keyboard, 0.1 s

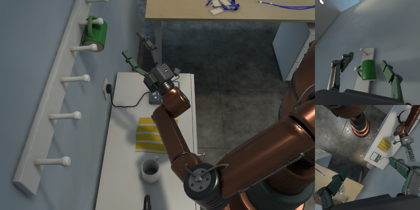R 242 455 895, 0 100 0, -73 0 -68, 138. L -98 708 780, -59 -41 70, -56 83 1, 98. Camera 2076, -1 81 59, 100 2 0

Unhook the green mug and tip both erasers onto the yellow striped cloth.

L> a4 f5 i4 q2
